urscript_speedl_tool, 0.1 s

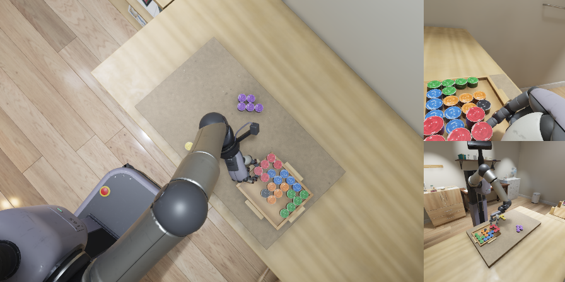R 125 929 38, 63 78 -2, -4 1 -100, 10, tips 13 23 104, 13 54 105, 6 38 52, -9 36 47. Base. Camera 998, 1 99 13, 100 -1 0

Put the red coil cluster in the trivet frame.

speedl(in_tool([-0.014, -0.004, 0.016, -0.02, 0.04, 0.03]), a=5)
rq_move(255)
set_thumb([0.000, 0.000, 0.000])
set_index([0.000, 0.000, 0.000])
set_middle([0.000, 0.000, 0.000])
set_ring([0.000, 0.000, 0.000])
set_base([0.000, 0.000, 0.00])
